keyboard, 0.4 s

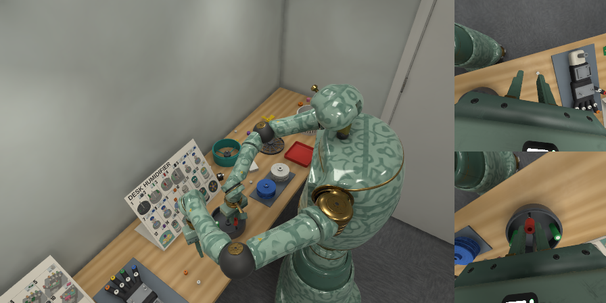R -35 1146 776, -1 100 1, -78 0 -63, 19. L -135 1037 571, 14 94 -31, -91 -1 -42, 28. Base. Camera 1251, -4 69 72, 100 6 0

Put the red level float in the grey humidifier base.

R> d1 f3 s2 x18
